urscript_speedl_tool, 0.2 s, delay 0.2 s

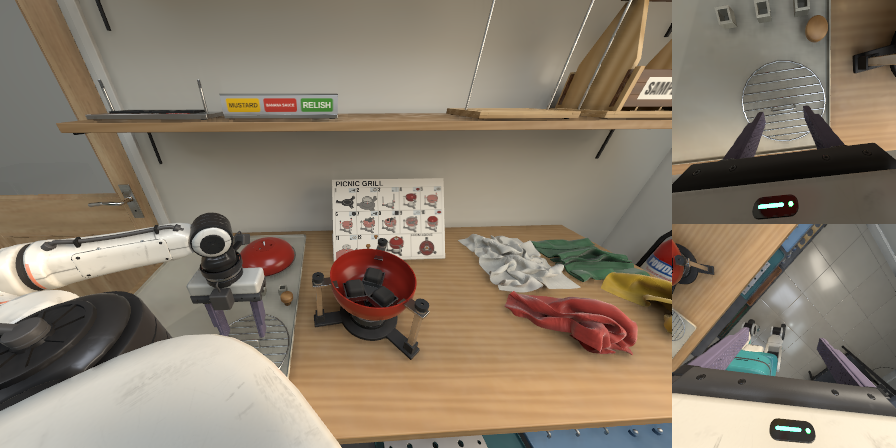R 308 129 -43, 0 100 0, 64 0 -77, 128. L -209 464 320, 0 100 0, 100 0 5, 71. Base. Head 50 30. Camera 1387, 0 50 87, 100 0 0

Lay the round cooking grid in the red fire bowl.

speedl(in_tool([0.000, 0.000, 0.000, 0.00, 0.00, 0.00]), a=5) # right
rq_move(0) # right
speedl(in_tool([0.000, 0.000, 0.000, 0.00, 0.00, 0.00]), a=5) # left
rq_move(113) # left
set_base([0.000, 0.000, 0.00])
set_head([0.00, 0.00])
